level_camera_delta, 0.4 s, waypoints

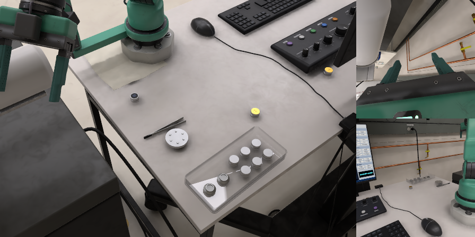R -241 425 416, -19 68 -71, 98 10 -17, 81. Camera 781, 0 77 64, 100 -1 0

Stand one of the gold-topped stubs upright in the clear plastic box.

R621583573513476498465
